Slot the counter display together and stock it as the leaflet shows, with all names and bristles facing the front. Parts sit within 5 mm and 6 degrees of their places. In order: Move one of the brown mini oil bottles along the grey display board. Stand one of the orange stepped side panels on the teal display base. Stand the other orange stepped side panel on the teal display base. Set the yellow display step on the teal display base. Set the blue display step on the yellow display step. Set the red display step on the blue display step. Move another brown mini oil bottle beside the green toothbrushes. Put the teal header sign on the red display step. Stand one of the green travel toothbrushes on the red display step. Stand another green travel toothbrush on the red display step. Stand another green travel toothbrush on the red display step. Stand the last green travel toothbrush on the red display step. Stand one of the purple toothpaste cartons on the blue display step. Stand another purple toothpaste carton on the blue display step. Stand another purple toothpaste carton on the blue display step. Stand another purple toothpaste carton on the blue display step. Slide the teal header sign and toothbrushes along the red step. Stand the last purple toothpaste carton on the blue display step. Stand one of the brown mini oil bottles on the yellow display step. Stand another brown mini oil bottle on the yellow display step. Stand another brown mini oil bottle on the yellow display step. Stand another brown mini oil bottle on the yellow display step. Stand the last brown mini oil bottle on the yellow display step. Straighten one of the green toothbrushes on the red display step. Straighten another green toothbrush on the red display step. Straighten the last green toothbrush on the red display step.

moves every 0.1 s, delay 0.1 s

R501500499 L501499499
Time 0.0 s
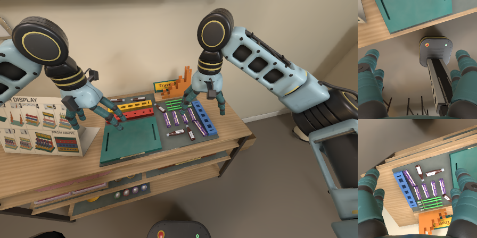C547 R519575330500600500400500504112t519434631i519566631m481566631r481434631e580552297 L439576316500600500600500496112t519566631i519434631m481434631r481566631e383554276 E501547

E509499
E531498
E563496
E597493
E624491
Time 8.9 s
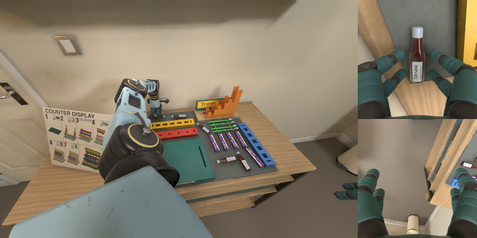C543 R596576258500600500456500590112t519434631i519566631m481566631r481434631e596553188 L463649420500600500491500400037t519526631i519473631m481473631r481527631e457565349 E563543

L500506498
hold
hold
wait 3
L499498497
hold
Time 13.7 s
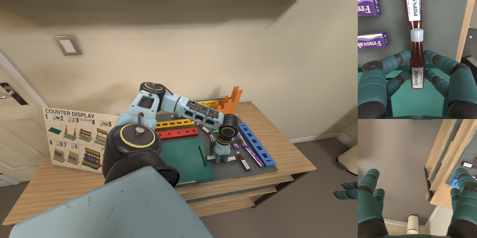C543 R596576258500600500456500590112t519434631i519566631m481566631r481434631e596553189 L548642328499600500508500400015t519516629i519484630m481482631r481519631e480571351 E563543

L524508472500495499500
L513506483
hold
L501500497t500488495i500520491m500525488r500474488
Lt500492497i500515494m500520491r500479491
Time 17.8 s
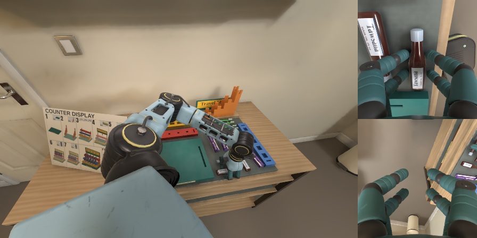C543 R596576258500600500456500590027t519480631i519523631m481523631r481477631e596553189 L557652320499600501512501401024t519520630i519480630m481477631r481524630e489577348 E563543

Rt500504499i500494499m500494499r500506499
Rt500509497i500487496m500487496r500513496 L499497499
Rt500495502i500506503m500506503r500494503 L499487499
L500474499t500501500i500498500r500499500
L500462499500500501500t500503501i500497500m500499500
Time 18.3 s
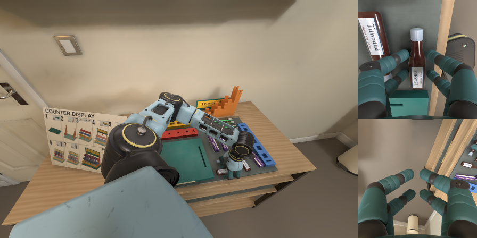C543 R596576258500600500456500590007t519488629i519511628m481511628r481489628e596553189 L557651320499600501512501401024t519520630i519480630m481477631r481524630e489577348 E563543

L500456498r500500501e500483505
L500458499t500503501i500498501
L500466499i500498501
L499479499
hold
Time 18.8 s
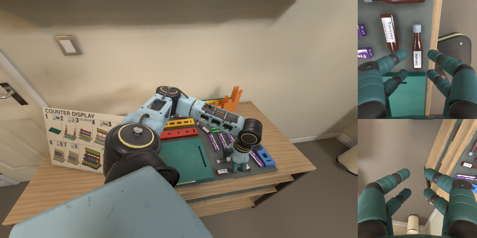C543 R596576258500600500456500590021t519481631i519518631m481518631r481482631e596553189 L557635320499600501512501401030t519523631i519477631m481476631r481524631e488571350 E563543

hold
L500499499
hold
hold
hold
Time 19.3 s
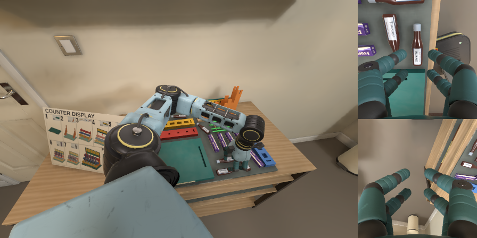C543 R596576258500600500456500590021t519481631i519519631m481519631r481481631e596553189 L557632320498600501512501401031t519523631i519476631m481476631r481524631e488570350 E563543

R499499498
hold
R499499497
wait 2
R499500499
hold
B500500501
B500498505
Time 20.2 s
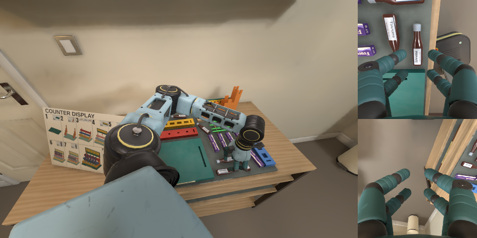C543 R596576258500600500456500590021t519481631i519519631m481519631r481481631e596553189 L557632320498600501512501401031t519523631i519476631m481476631r481524631e488570350 E563543

L499499499 B501496510
B501494515
B501493521
B502491526
B502489531
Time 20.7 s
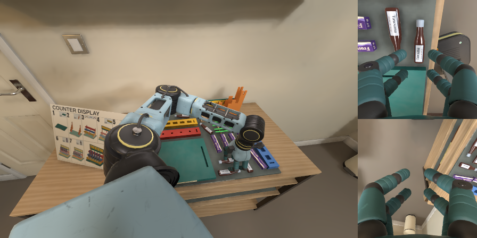C543 R596576258500600500456500590021t519481631i519519631m481519631r481481631e596553189 L557632320498600501512501401031t519523631i519476631m481476631r481524631e488570350 E563543

B502487536
B503485542
R499499498 B504483546
B504482551
B504481555
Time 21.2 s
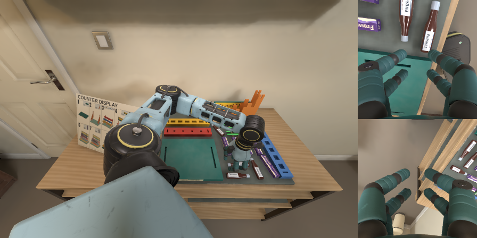C543 R596576258500600500456500590021t519481631i519519631m481519631r481481631e597553190 L557632320498600501512501401031t519523631i519476631m481476631r481524631e486570349 E563543

B504479559
B505477563
B505476567
B506475570
B506474573
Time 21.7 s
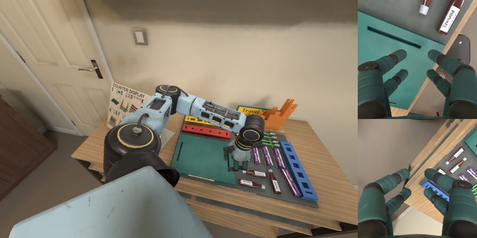C543 R596576258500600500456500590021t519481631i519519631m481519631r481481631e596553189 L557632320498600501512501401031t519523631i519476631m481476631r481524631e488570350 E563543

B506473576
B506472579
B507471582
B507471583
B507470585
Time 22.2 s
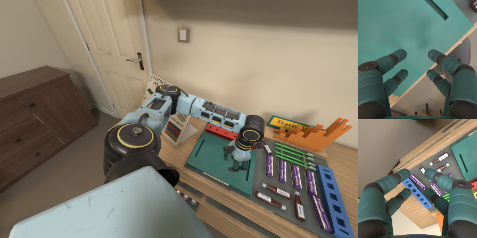C543 R596576258500600500456500590021t519481631i519519631m481519631r481481631e596553189 L557632320498600501512501401031t519523631i519476631m481476631r481524631e488570350 E563543

B508470586
B508469587
B508469588
B507469588
B507469588
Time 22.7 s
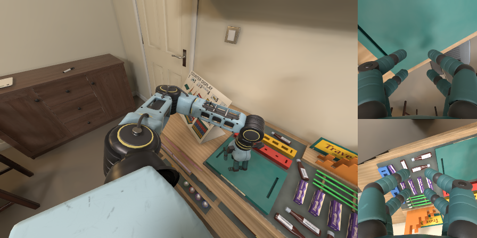C543 R596576258500600500456500590021t519481631i519519631m481519631r481481631e596553189 L557632320498600501512501401031t519523631i519476631m481476631r481524631e488570350 E563543

B507469588
B508469587
B508469586
B507470585
B507471583
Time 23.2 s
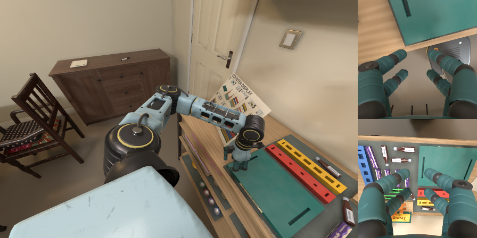C543 R596576258500600500456500590021t519481631i519519631m481519631r481481631e596553189 L557632320498600501512501401031t519523631i519476631m481476631r481524631e488570350 E563543

B507472581
B507472579
B506473576
B506474573
B505475570
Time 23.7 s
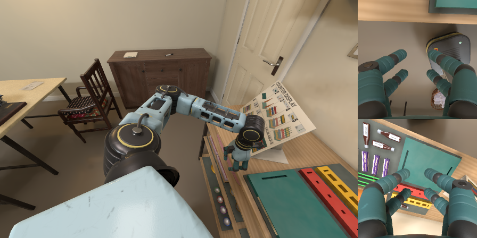C543 R596576258500600500456500590021t519481631i519519631m481519631r481481631e597553191 L557632320498600501512501401031t519523631i519476631m481476631r481524631e486570349 E563543

B505476567
B505478563
B505479559
B504480555
B504482551
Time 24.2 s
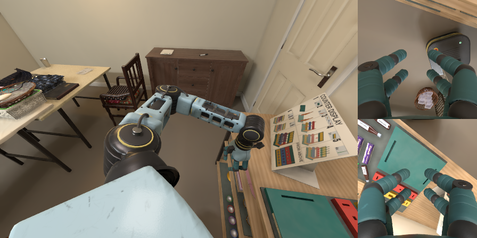C543 R596576258500600500456500590021t519481631i519519631m481519631r481481631e596553189 L557632320498600501512501401031t519523631i519476631m481476631r481524631e488570350 E563543

B503484546
B503486541
B502487536
B502489531
B502490526
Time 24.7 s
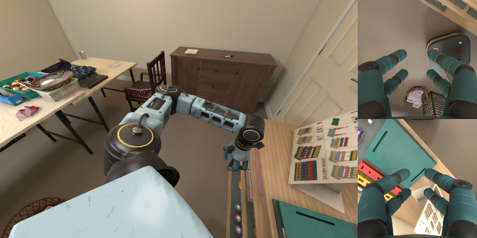C543 R596576258500600500456500590021t519481631i519519631m481519631r481481631e596553189 L557632320498600501512501401031t519523631i519476631m481476631r481524631e488570350 E563543

B502492521
B501495515
B500497510
hold
hold
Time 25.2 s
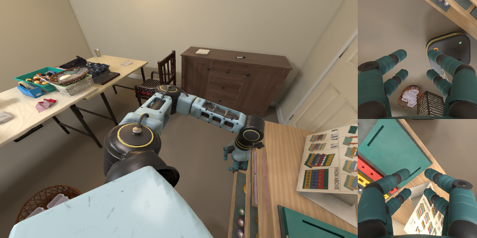C543 R595576258500600500456500590021t519481631i519519631m481519631r481481631e596553189 L557632320498600501512501401031t519523631i519476631m481476631r481524631e488570350 E563543

hold
hold
E496500
E481501
E456503
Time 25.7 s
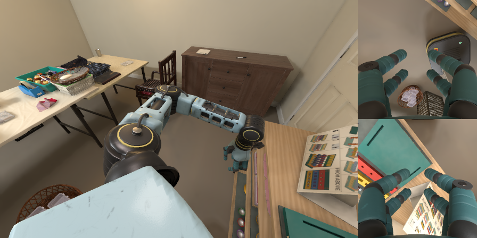C543 R595576258500600500456500590021t519481631i519519631m481519631r481481631e596553189 L557632320498600501512501401031t519523631i519476631m481476631r481524631e488570350 E563543

E426504
E396506
E370507
E350508
E338508
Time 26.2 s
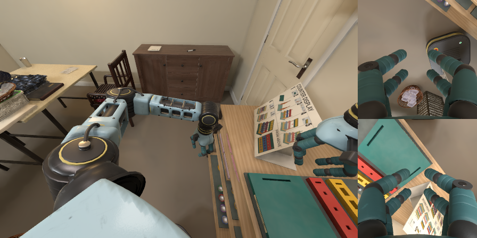C544 R576576294500600500424500565021t519481631i519519631m481519631r481481631e604553230 L517632336498600500550501413031t519523631i519476631m481476631r481524631e442569336 E540544

E333508
E337508
E348508
E367507
E393506
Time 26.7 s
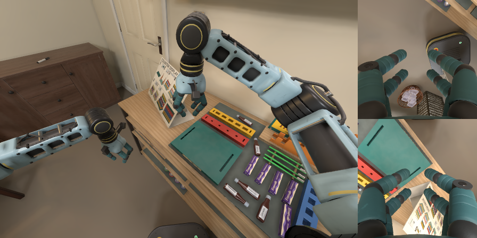C547 R492575331500600500403500477021t519481631i519519631m481519631r481481631e560552316 L423631308499600499599501489031t519523631i519476631m481476631r481524631e378568247 E486547

E424504
E456502
hold
hold
hold
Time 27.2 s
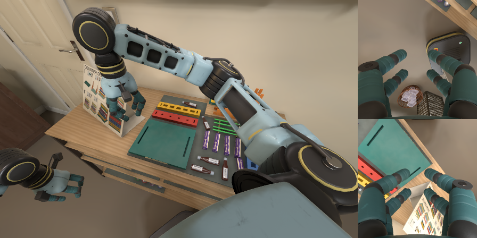C548 R460574324500600500415500447021t519481631i519519631m481519631r481481631e529552331 L402630279499600498597501522031t519523631i519476631m481476631r481524631e379568208 E467548

hold
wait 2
R513498506498497499500e512496503
R526497513496494497500e522493505
R542499522494491495500e537491507
R551503527493490494500e543492506
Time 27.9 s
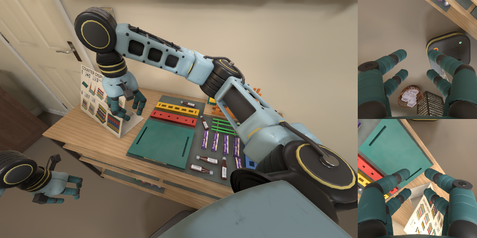C548 R462574326501600498417500444021t519481631i519519631m481519631r481481631e531551333 L402631279499600498597501523031t519523631i519476631m481476631r481524631e380568207 E467548

R556506530492489494500e548492504
R558510531493490494500e549494501
R559512531494490494500e547493498
R559513531494491493500e542495496
R558513530495491493500e539496494
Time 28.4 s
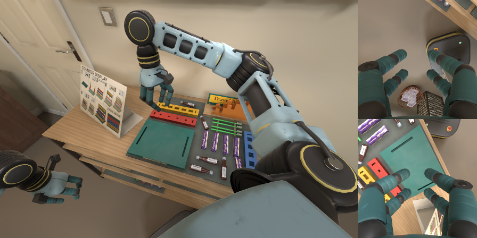C548 R485577338510599489427500432021t519481631i519519631m481519631r481481631e552547334 L402630279499600498597501523031t519523631i519476631m481476631r481524631e379568207 E467548

R558514530495491493500e537495492
R558515530496491494500e534494491
R558515530496492494500e531493490
R558515530496492494500e527494490
R558514531496492493500e522496491
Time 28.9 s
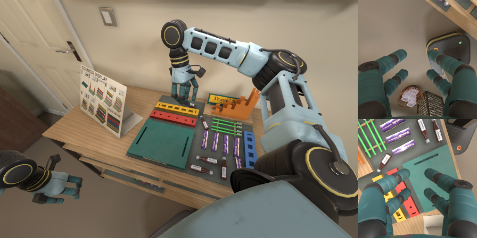C548 R513584352521596482437499422021t519481631i519519631m481519631r481481631e571545329 L402630279499600498597501523031t519523631i519476631m481476631r481524631e379568207 E467548

R557514531496491493500e519496491
R557513531497491492500e514496493
R557513530497491492500e513498493
R558513530497491492500e510501495
R558512530497491492500e508503496
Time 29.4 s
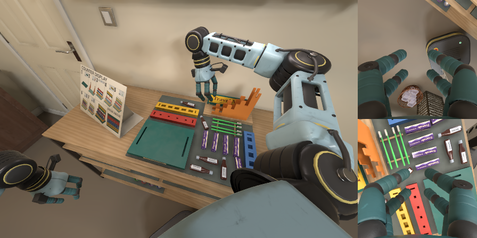C548 R535590364531593479446499416021t519481631i519519631m481519631r481481631e577544326 L402630279499600498597501523031t519523631i519476631m481476631r481524631e379568207 E467548

R558512530497490492500
R558512530498490492500
R557512530498490491500
R555511529498490491500
R551510527498490491500
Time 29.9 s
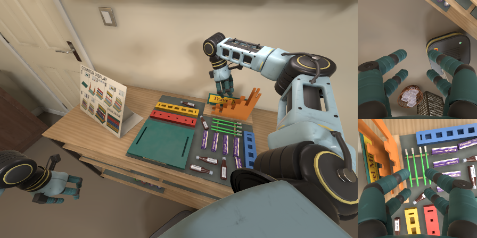C548 R561596377543588479458499409021t519481631i519519631m481519631r481481631e580546324 L402630279499600498597501523031t519523631i519476631m481476631r481524631e379568207 E467548

R542508522499491492500
R532505516500492493500
R519502509
hold
hold
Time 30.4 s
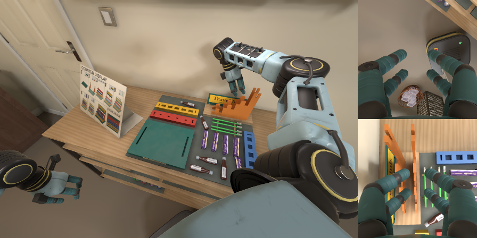C548 R578599386554583482469499405021t519481631i519519631m481519631r481481631e579548325 L402630279499600498597501523031t519523631i519476631m481476631r481524631e379568207 E467548

R500499499
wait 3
R499499498
R498499498
hold
hold
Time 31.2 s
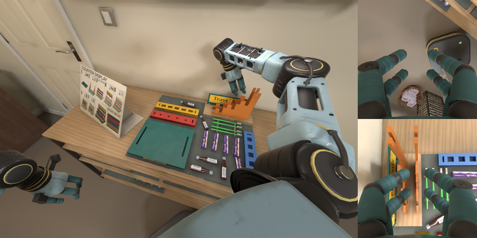C548 R579599386555582483470500405021t519481631i519519631m481519631r481481631e579548325 L402630279499600498597501523031t519523631i519476631m481476631r481524631e379568207 E467548

hold
hold
R500504499e496497502
R500520499e494500504
R500532498e494504504
R500530498e495505503
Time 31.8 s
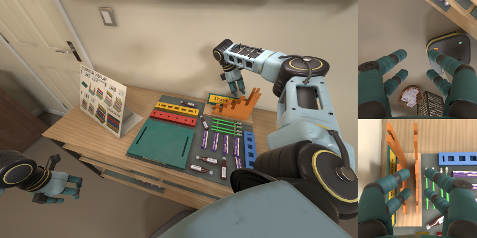C548 R578601386555582483470500405021t519481631i519519631m481519631r481481631e578547325 L402630279499600498597501523031t519523631i519476631m481476631r481524631e379568207 E467548

R500517498500500500500
hold
hold
hold
R507508497
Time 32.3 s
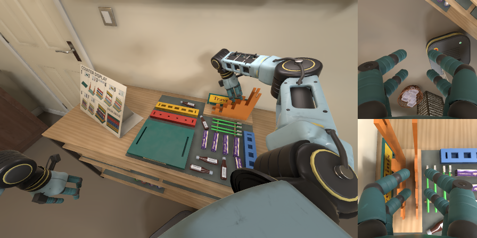C548 R578609386555582483470500405021t519481631i519519631m481519631r481481631e577548326 L402630279499600498597501523031t519523631i519476631m481476631r481524631e379568207 E467548

R513518497
R516523496
R515522496
R513518495
R510515495
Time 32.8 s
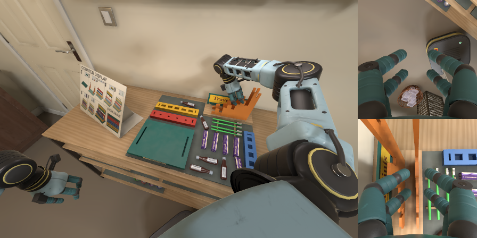C548 R583616385555582483470500405021t519481631i519519631m481519631r481481631e579551325 L402630279499600498597501523031t519523631i519476631m481476631r481524631e379568207 E467548

R507509496
hold
R501500499
hold
hold
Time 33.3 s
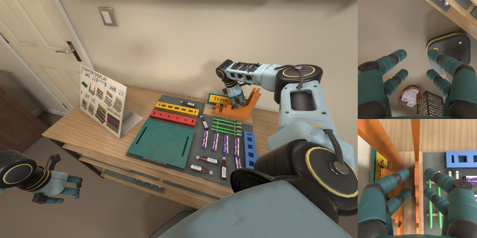C548 R586620384555582483470500405021t519481631i519519631m481519631r481481631e580552325 L402630279499600498597501523031t519523631i519476631m481476631r481524631e379568207 E467548

Rt500504500i500495500m500495500r500505500
hold
Rt500505500i500495500m500495500r500505500
Rt500505500i500494500m500495500r500505500
Rt500504500i500495500m500495500r500505500
Rt500505500i500495500m500495500r500505500
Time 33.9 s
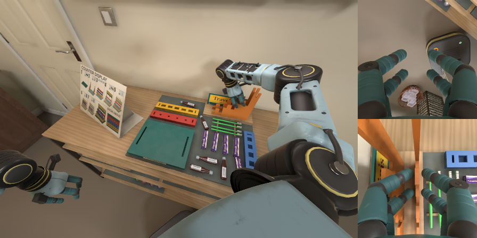C548 R586620385555582483470500405011t519486631i519513631m481513631r481487631e580552325 L402630279499600498597501523031t519523631i519476631m481476631r481524631e379568207 E467548

Rt500505500i500494500m500495500r500505500
Rt500505500i500494500m500494500r500506500
Rt500504498i500492496m500492496r500508496
Rt500513492i500478487m500478487r500522487
Rt500522486i500466475m500466476r500533476
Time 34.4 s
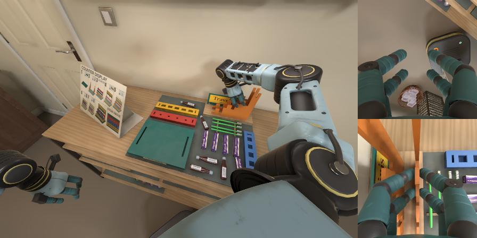C548 R586620385555582483470500405002t519491632i519509632m481509632r481491632e580552325 L402630279499600498597501523031t519523631i519476631m481476631r481524631e379568207 E467548

Rt500523485i500465474m500465474r500535474
R500497498
R499489498t500522487
R497480498500499500500
R486476495500494500500
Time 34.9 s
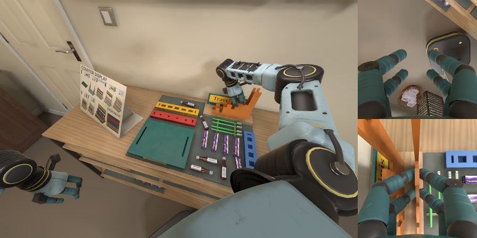C548 R585617384555582483470500404000t519492630i519507631m481508631r481492631e581551324 L402630279499600498597501523031t519523631i519476631m481476631r481524631e379568207 E467548

R472477492500488500500
R456482488500483500500
R444486485500481500500e495492503
R437491484500480500500e489492506
R434494483499480500500e483492509
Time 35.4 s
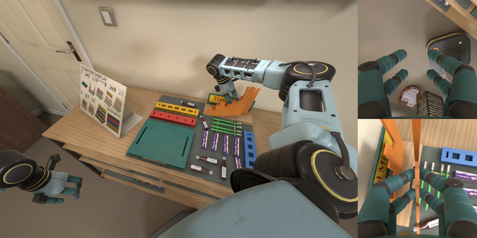C548 R567611381557582497493501400000t519492630i519507631m481508631r481492631e582549323 L402630279499600498597501523031t519523631i519476631m481476631r481524631e379568207 E467548

R434497483499480500500e477494512
R434498483499480500500e473494513
R434499483499480500500e470494513
R434499483499480501500e466493513
R434500484499479501500e464493512
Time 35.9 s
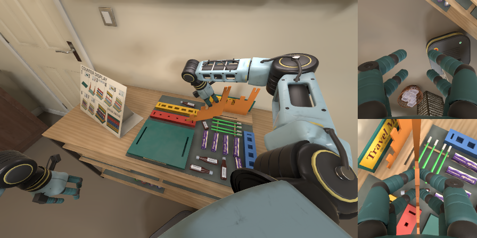C548 R542610376557581512521500402000t519492630i519507631m481508631r481492631e574546327 L402630279499600498597501523031t519523631i519476631m481476631r481524631e379568207 E467548

R434500484499478501500
R434501485499477500500
R434501486500477500500
R434500487500477500500
R434500488500477501500e455497503
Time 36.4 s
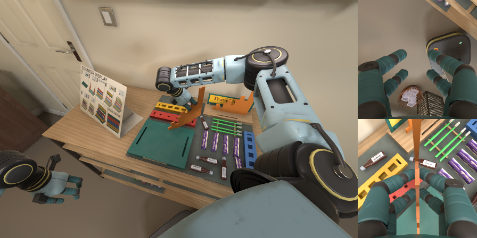C548 R513610371550581529551499414000t519492630i519507631m481508631r481492631e558544332 L402630279499600498597501523031t519523631i519476631m481476631r481524631e379568207 E467548

R435500488499478501500e453498501
R435500489499478501500e453498498
R435500489500479500500
R434500489500479501500
R434501489500480501500
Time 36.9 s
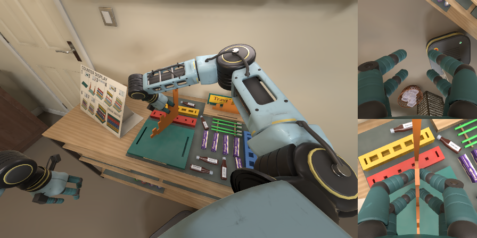C548 R484610367539581543576498435000t519492630i519507631m481508631r481492631e538543333 L402630279499600498597501523031t519523631i519476631m481476631r481524631e379568207 E467548

R435503489500480501500
R439505489500480501500
R445507490500480501500
R458507492500483501500
R472507495501487501500
